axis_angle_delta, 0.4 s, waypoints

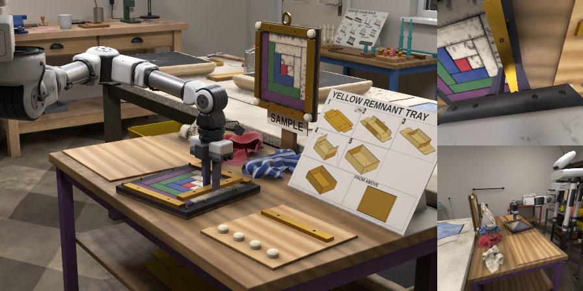R 700 25 59, 0 0 -100, 52 -86 0, 23. Base. Camera 297 -1573 642, 25 93 -28, 97 -25 0

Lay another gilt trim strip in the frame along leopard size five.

position: 2.5 0.0 -0.5; rotation: 0.36 -0.92 0.12 0.5; gripper: 0.0
base: 0.0 0.0 0.0
